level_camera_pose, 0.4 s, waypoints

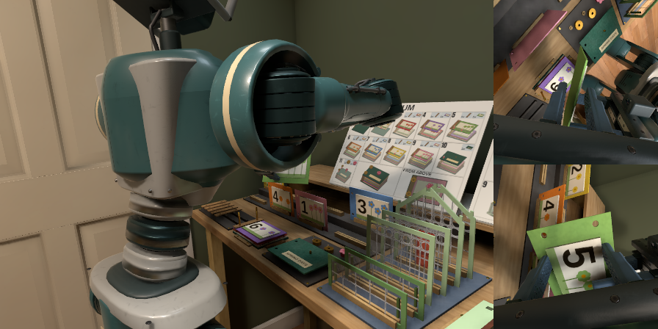R 79 204 953, 37 49 79, 21 -87 44, 71. L 128 187 954, -21 87 -45, -36 -50 -79, 26. Base. Camera 409, -2 20 98, 100 7 0
R520551488537549579521413544071 L532547488479587455464450421026 B500500500

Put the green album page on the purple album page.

R520551488536550579521413545061 L533538495479587455464450421026
